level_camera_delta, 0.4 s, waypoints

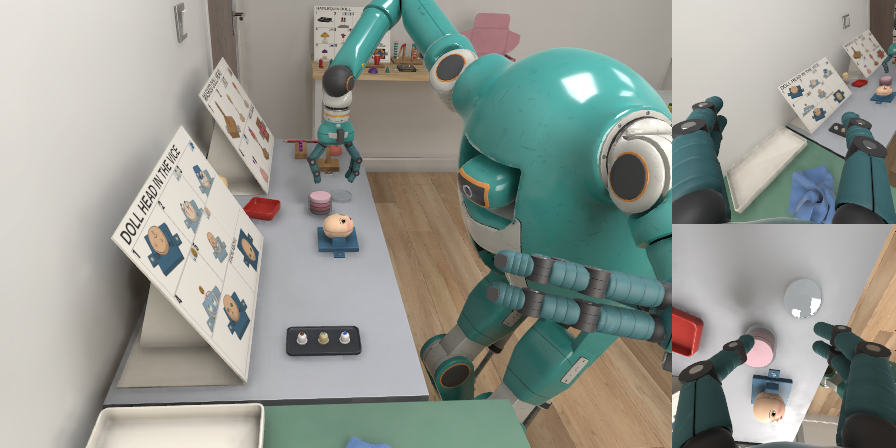R 13 517 1137, -1 100 0, 96 1 29, 66, tips 0 -42 146, 12 40 147, -12 41 146. L 165 228 329, -84 7 54, 51 41 75, 126, tips 0 75 145, 12 -74 147, -12 -74 147. Base. Camera 1346, 2 50 87, 100 -3 0

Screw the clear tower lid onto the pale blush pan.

R520514530502392501500t500500500i500500500m500500500 L500500500 B500500500
